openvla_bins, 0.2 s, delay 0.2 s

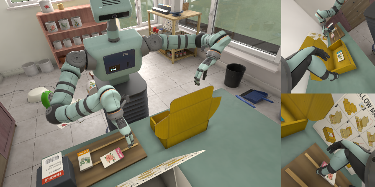R -61 189 719, 0 69 73, 52 62 -59, 64, tips 13 1 104, 18 77 105, 3 78 105. L 296 -64 825, 3 83 55, 72 -40 57, 53, tips 13 -7 104, 18 -72 105, 4 -72 105. Base. Camera 1467, -9 -79 -60

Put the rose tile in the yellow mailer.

107 148 128 130 127 127 201 128 128 128 128 128 128 128 128 128 128 128 128 128 128 128 168 128 128 128 128 128 128 128 128 128 128 128 128
